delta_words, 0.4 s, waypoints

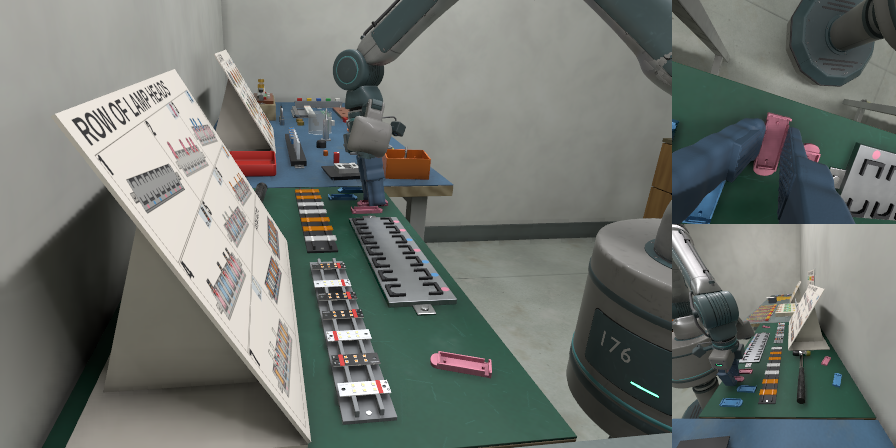R 87 296 928, 17 97 -20, 16 -22 -96, 19. Base. Camera 310, 1 35 94, 100 -2 0

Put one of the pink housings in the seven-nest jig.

R right 1 up 21 near 9 tipaway 0 close 2 B500500500
